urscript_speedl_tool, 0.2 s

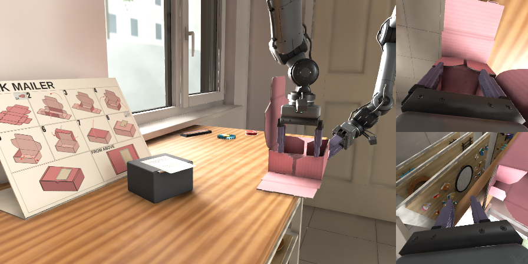R 485 302 1125, -77 57 -28, -31 -72 -62, 40. L 276 216 825, 1 100 -1, -89 1 46, 84. Base. Camera 1034, 0 20 98, 100 0 0

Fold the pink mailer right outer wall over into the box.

speedl(in_tool([-0.067, 0.154, -0.061, 0.22, -0.02, -0.16]), a=5) # right
rq_move(147) # right
speedl(in_tool([0.000, 0.000, 0.000, 0.00, 0.00, 0.00]), a=5) # left
rq_move(24) # left
set_base([0.000, 0.000, 0.00])
